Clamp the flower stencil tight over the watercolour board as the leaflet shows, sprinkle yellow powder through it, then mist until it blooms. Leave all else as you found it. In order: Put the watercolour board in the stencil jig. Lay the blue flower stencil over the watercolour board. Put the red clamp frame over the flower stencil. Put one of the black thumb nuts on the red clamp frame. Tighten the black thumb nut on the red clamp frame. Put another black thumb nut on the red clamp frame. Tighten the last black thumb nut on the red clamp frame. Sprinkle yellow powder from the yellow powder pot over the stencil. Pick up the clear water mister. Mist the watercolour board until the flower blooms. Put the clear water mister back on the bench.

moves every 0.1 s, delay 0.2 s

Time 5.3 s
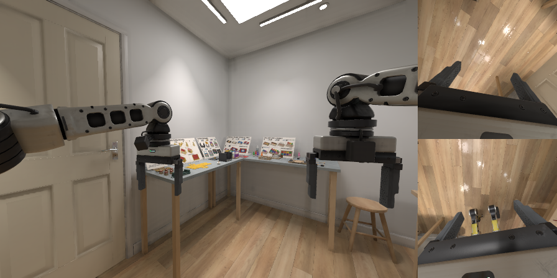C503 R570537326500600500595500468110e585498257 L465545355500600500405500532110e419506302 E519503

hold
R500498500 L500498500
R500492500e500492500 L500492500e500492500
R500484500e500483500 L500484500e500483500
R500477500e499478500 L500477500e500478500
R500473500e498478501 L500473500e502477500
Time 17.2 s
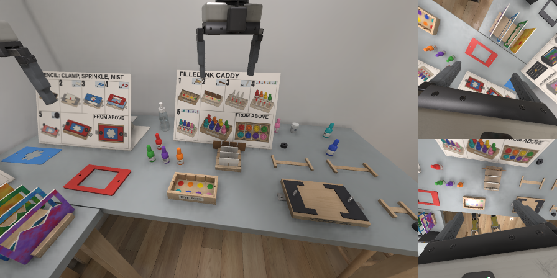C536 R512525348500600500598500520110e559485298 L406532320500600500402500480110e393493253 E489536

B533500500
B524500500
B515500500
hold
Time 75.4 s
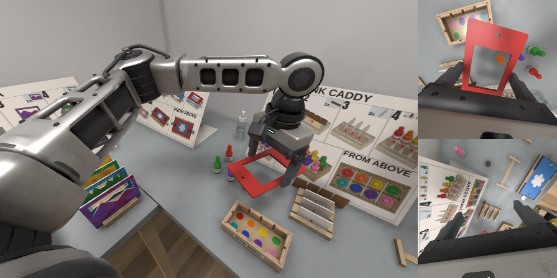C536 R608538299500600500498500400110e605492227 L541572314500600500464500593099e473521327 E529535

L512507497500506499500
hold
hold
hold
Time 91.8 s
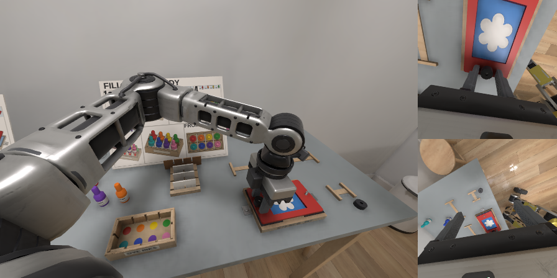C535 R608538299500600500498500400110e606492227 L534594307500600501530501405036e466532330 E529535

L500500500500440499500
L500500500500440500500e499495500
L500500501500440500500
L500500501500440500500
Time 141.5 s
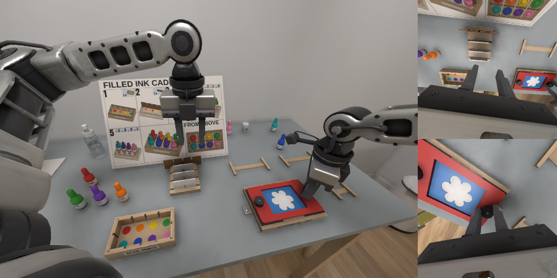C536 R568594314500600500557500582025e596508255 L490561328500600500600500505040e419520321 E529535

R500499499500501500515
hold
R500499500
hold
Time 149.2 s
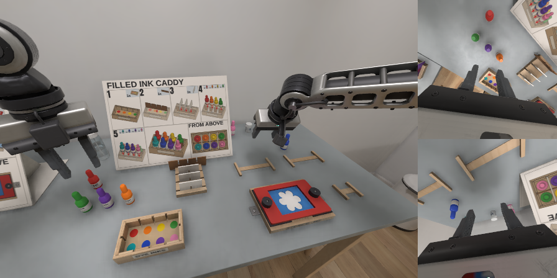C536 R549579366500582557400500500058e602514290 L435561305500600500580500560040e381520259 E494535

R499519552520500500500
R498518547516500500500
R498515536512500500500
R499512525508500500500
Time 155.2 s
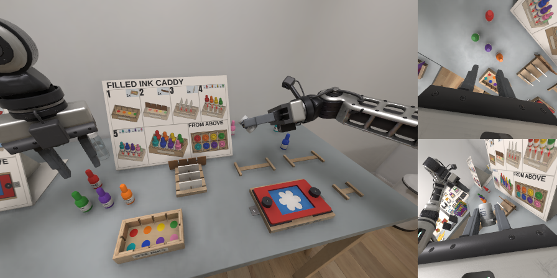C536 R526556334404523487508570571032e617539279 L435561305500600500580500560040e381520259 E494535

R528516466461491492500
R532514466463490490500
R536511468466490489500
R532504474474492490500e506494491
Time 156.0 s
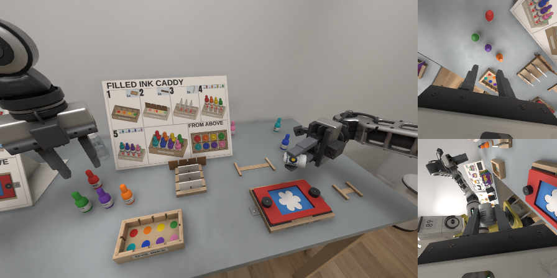C536 R548561311415515450516599501032e620536273 L435561305500600500580500560040e381520259 E494535

R500492498539493523500
R501492496542493524500
R502493495542493525500
R503494494542493525500
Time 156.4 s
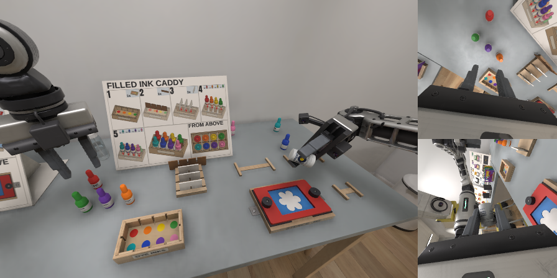C536 R548558310415515450488588546032e621537272 L435561305500600500580500560040e381520259 E494535

R503495493543492525500
R503497494539493523500
R503498495532494519500
R502499496522496513500
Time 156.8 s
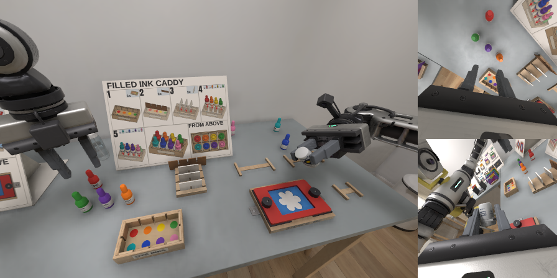C536 R550556308415515450457534583032e623539268 L435561305500600500580500560040e381520259 E494535

hold
R500500500502500501500
hold
hold
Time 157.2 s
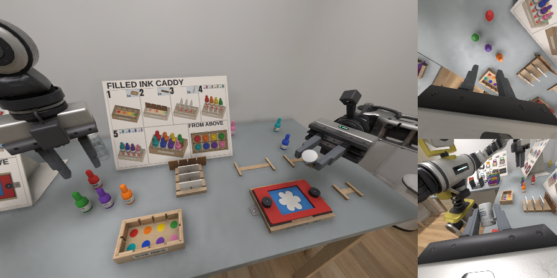C536 R550556306415515449450504586032e623539267 L435561305500600500580500560040e381520259 E494535

R498522503
R496535505e495506510
R494496506e497497507
R493454505e500489501
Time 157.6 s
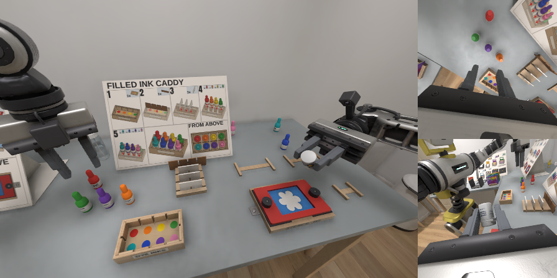C536 R550562307415515450450504586032e622541270 L435561305500600500580500560040e381520259 E494535

R492489501e499497502
R492539500e496509507
R494511499e499503502
R496461495e504491493
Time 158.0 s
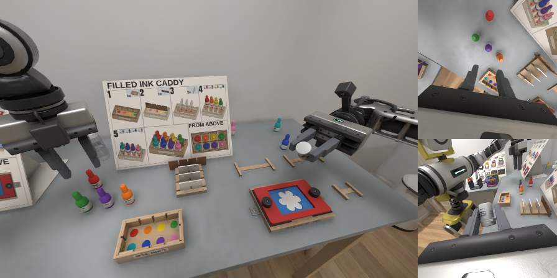C535 R547558309415516450450504586032e621540272 L435561305500600500580500560040e381520259 E494535

R498489493e503495495
R500540494
R501512495
R501462493
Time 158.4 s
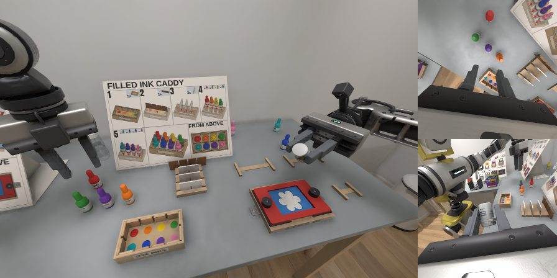C535 R545558307415516450450504586032e622540270 L435561305500600500580500560040e381520260 E494535

R501490492
R503540494
R505511496
R504461495
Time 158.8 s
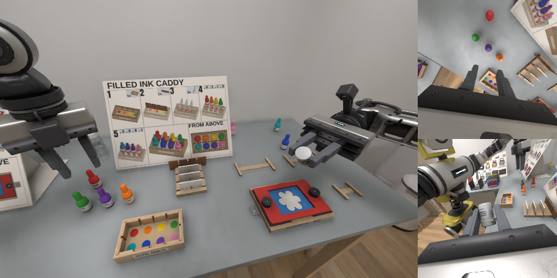C535 R546558304415515450450504586032e623540268 L435561305500600500580500560040e381520260 E494535

R504490495
R505540496
R506512499
R506462498
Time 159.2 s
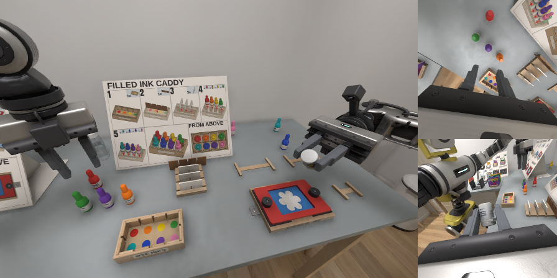C536 R548561302415515450450504586032e624540265 L435561305500600500580500560040e381520259 E494535

R506490498
R506539499e499505503
R507511501e500500500
R506462501e503491496
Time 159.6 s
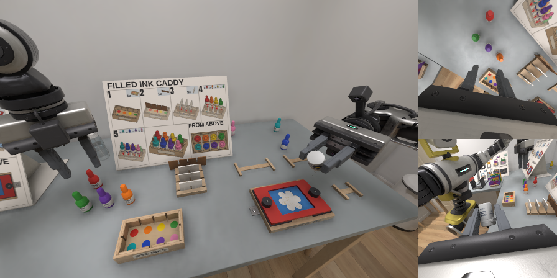C535 R550558302415515450450504586032e625540264 L435561305500600500580500560040e381520260 E494535

R505491501
R505539503
R506511505
R505462504
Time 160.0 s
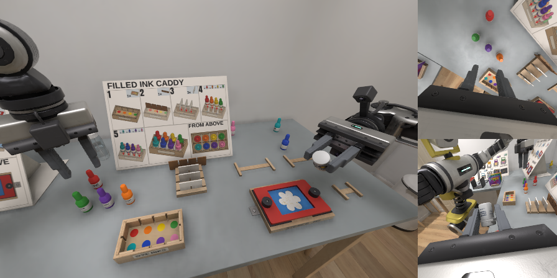C535 R553558302415515450450504586032e625539264 L435561305500600500580500560040e381520260 E494535

R503490503
R503539505
R503512507
R501462506
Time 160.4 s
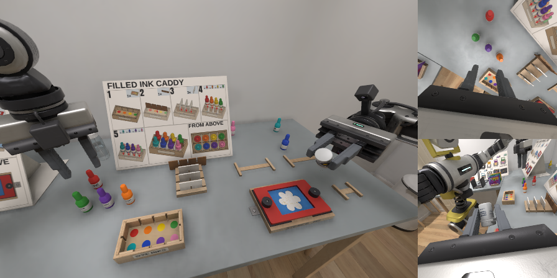C535 R555558304415515450450504586032e625540265 L435561305500600500580500560040e381520260 E494535

R500490505
R500539506e496505509
R500512507
R498461505
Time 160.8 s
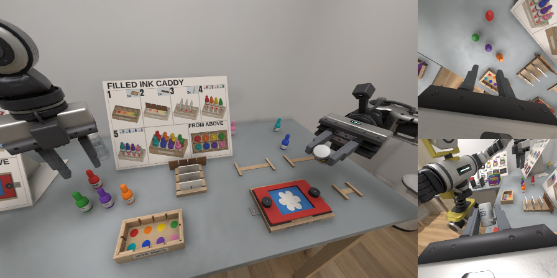C535 R555558307415515450450504586032e624540268 L435561305500600500580500560040e381520260 E494535

R496490504
R496540505
R497512506
R496462504
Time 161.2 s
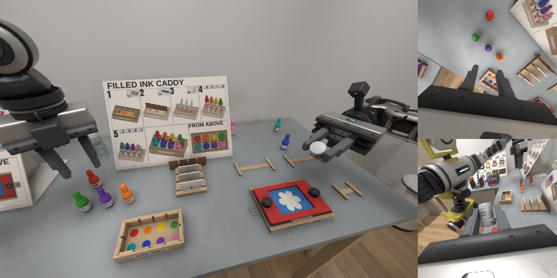C535 R554558309415516450450504586032e622540270 L435561305500600500580500560040e381520260 E494535

R494490502
R494539502e496507507
R495511502e498500504
R494462501e502488499
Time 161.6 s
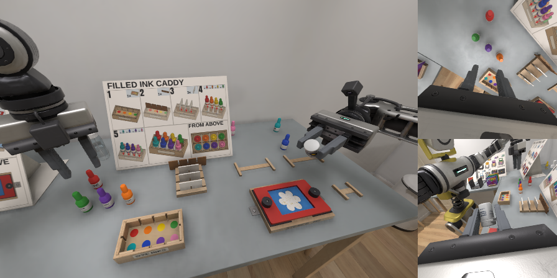C535 R552558311415515450450504586032e621540272 L435561305500600500580500560040e381520260 E494535

R493490499
R494540499
R495512500
R495456498
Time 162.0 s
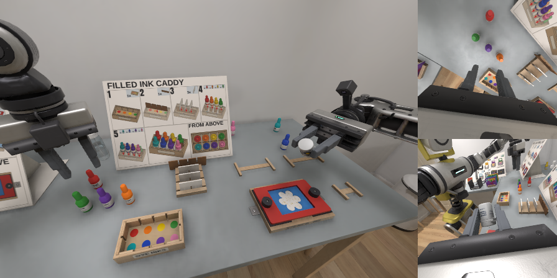C536 R549558311415516450450504586032e621540273 L435561305500600500580500560040e381520260 E494535

R496453497
hold
R501499501
hold
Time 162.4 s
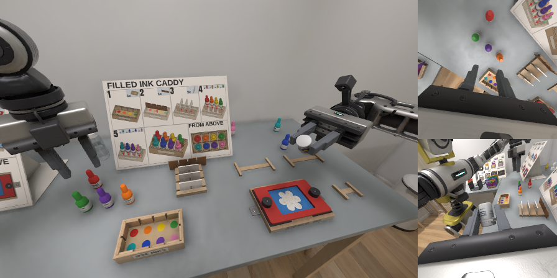C536 R548548311415515450450504586032e621537271 L435561305500600500580500560040e381520259 E494535

hold
hold
R498537499
R496561497
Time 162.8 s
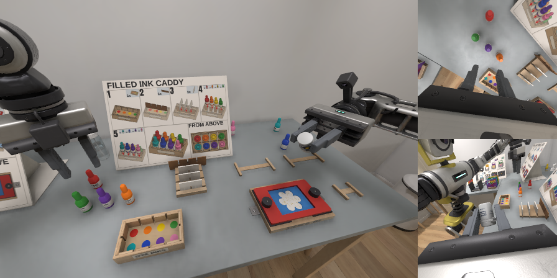C536 R548548311415515450450504586032e621537272 L435561305500600500580500560040e381520259 E494535

R496515495
R496461495
R496490494
R498539494e500505500
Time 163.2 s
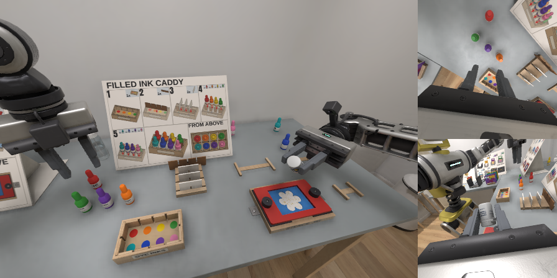C536 R546557309415514450450504586032e621539271 L435561304500600500580500560040e381520259 E494536

R499511494
R499461494
R500490493
R502540494
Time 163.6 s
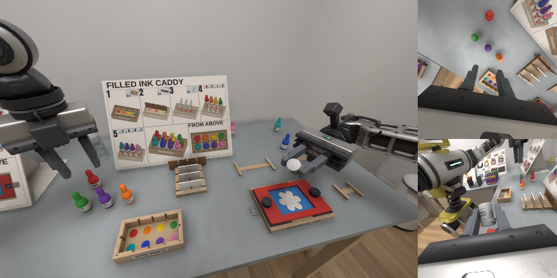C536 R545557307415514450450504586032e622538269 L435561304500600500580500560040e381520259 E494536

R503511495
R502461494
R503490493
R504540495
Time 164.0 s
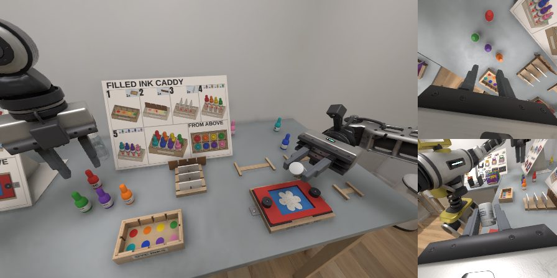C536 R546554304415515450450504586032e624538267 L435561305500600500580500560040e381520259 E494535

R505512497
R505462496
R505490496
R506539498e500504501
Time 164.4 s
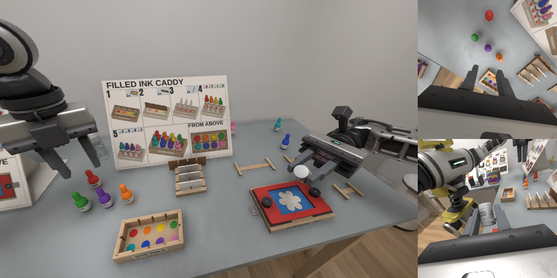C536 R547557302415514450450504586032e624538264 L435561304500600500580500560040e381520259 E494536

R507511500
R506461500
R506491499
R506540501
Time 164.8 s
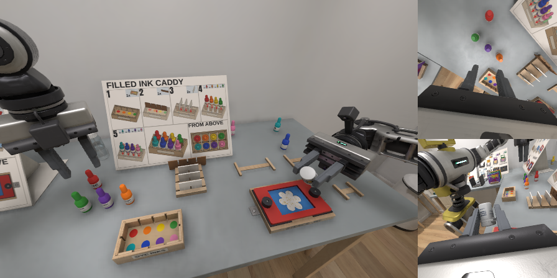C536 R550557302415515450450504586032e625538263 L435561304500600500580500560040e381520259 E494536

R507511503
R506461503
R504490502
R504540504
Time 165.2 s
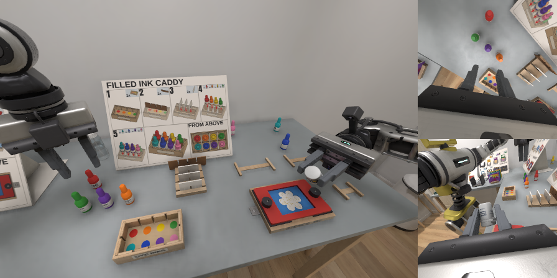C536 R553557302415514450450504586032e625538263 L435561304500600500580500560040e381520259 E494536

R504512506
R503462505e501490500
R502490504e499494504
R501539506
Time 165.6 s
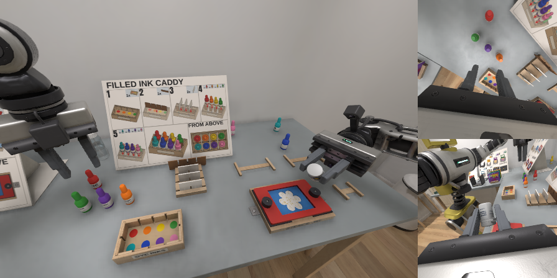C536 R554557304415514450450504586032e625538264 L435561304500600500580500560040e381519259 E494536

R501511507
R500462506
R499490505
R498540506
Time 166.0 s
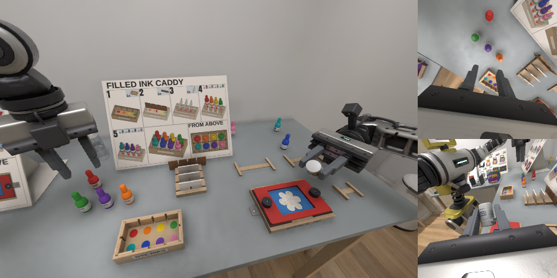C536 R555557307415514450450504586032e624538266 L435561304500600500580500560040e381520259 E494536

R498512506
R496462504
R495490503
R495540504e495506510
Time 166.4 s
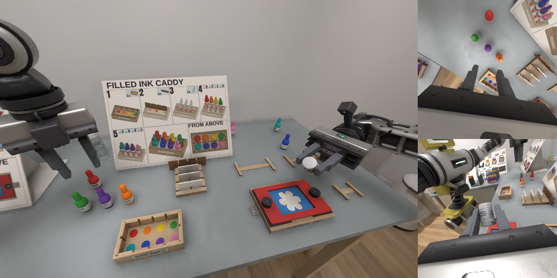C536 R554554310415515450450504586032e623539269 L435561305500600500580500560040e381520259 E494535

R496512505
R495461503
R494490500
R494540500
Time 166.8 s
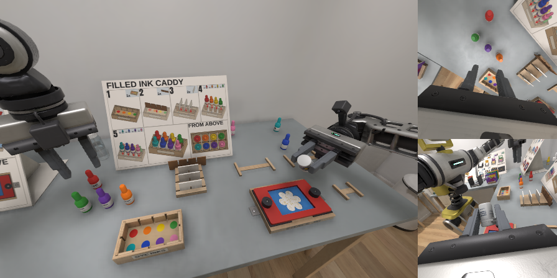C536 R552557311415514450450504586032e621538271 L435561304500600500580500560040e381520259 E494536

R494512501
R494461499
R494489497
R495542498
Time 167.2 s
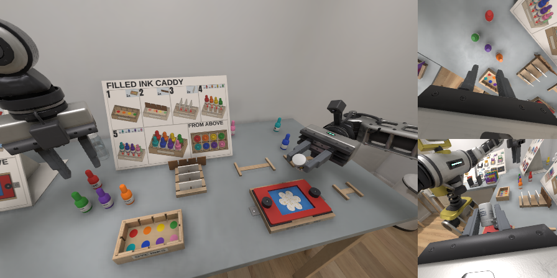C536 R549557311415514450450504586032e621538271 L435561304500600500580500560040e381520259 E494536

R495526498
R495480496e502492498
R497472497
R499489499
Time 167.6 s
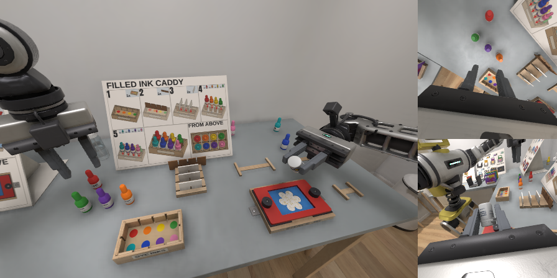C536 R547561310415514450450505586032e621539272 L435561304500600500580500560040e381520259 E494536

hold
hold
R503501499490502494500
R505502498478504487500
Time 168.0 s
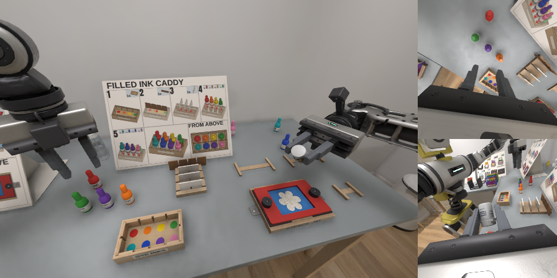C536 R546555310415515450450504586032e621538272 L435561305500600500580500560040e381520259 E494535

R506502498468506481500
R504503499461507477500
R501505502458507476500
R499507505457507476500
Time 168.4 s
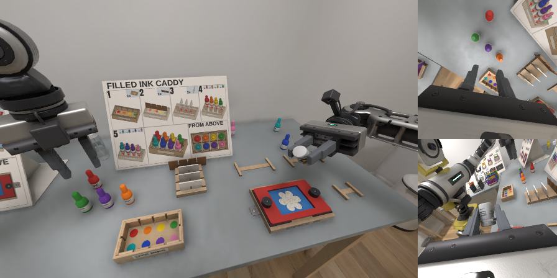C536 R548556309415515450461545580032e622538270 L435561305500600500580500560040e381520259 E494535

R499508505458507475500e496494507 Le500500500
R499508504458507475500
R500507502460507476500
R500509501465507479500
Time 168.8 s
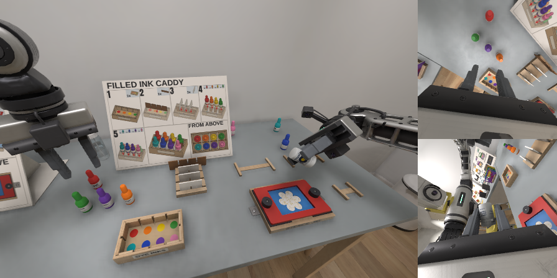C536 R548559311415515450495593536032e621536273 L435561305500600500580500560040e381520259 E494535

R501510502481505489500
R502511505499504498500
R503512514513505505500
R503512523522507508500
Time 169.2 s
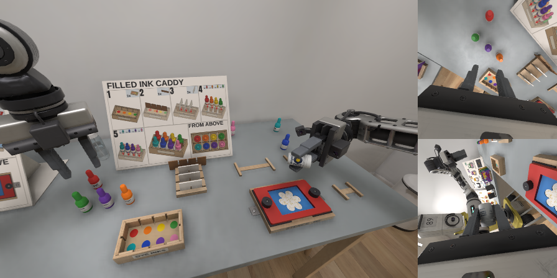C536 R549564312414516452518598499032e620536273 L435561305500600500580500560040e381520259 E494535

R503506531530508509500e500501503
R503499536536509509500e499498501
R502495536539509508500
R502495534539509506500
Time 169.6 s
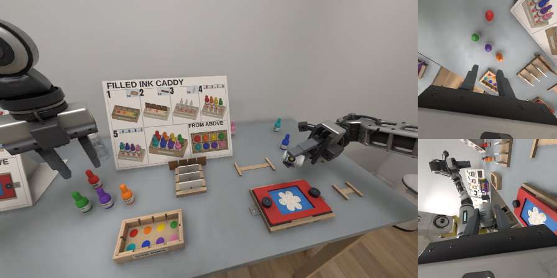C536 R550566323408519467508594532032e620537274 L435561305500600500580500560040e381520259 E494535

R502495533540508503500
R502496532540508500500
R501497531540507497500
R501497530540507495500
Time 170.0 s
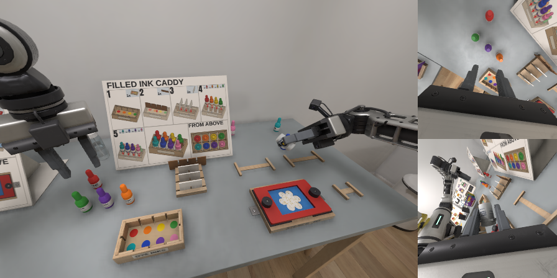C536 R551564339403526496511555583032e621537273 L435561305500600500580500560040e381520259 E494535

R501498529539506492500
R501500529539505489500
R501501529538505487500
R501502529537505485500
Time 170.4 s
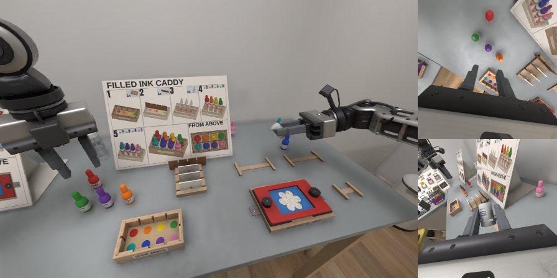C536 R551563351407531518520505598032e621538272 L435561305500600500580500560040e381520259 E494535

R502502529536504482500e499498503
R502503528535503479500e498496504
R501505528533503476500
R501507527531502474500
